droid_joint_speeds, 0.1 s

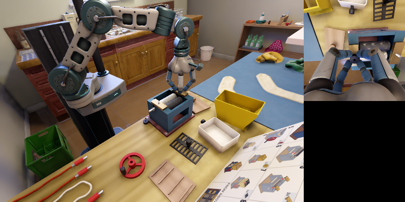R joints 34 -83 36 74 0 70 -163, 497 263 157, 0 0 -100, -84 -55 0, 24, tips 0 -21 158, 22 0 158, 0 22 158, -23 0 157. Torso joints 581. Base. Camera 816 -230 524, -59 55 -60, 73 68 -10

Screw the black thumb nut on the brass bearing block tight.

[-0.07, 0.07, -0.06, 0.10, -0.01, -0.04, 2.01, 0.95, 0.000, -0.013, -0.003, 0.000, 0.000, 0.000, 0.000, 0.018, -0.002, 0.000, 0.000, 0.000, -0.001, 0.000, 0.000, 0.00]
